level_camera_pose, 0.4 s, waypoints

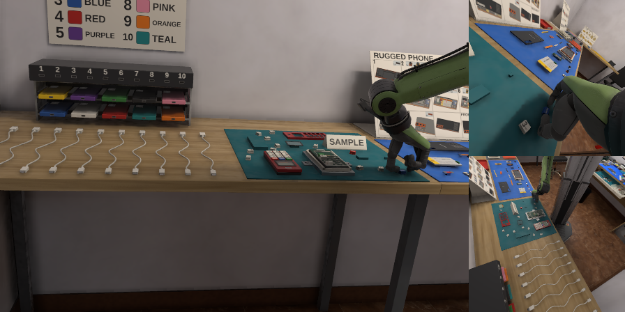R 447 354 1035, 0 100 1, 95 0 30, 12, tips 17 28 107, 18 66 108, 6 43 74, -10 41 66. Base. Camera 355, 2 31 95, 100 -7 0
R612589509500600501595500530012t500500500i500500500m500500500r500500500 B500500500

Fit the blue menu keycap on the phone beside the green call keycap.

R612589509500600501595500530007t500504500i500496500
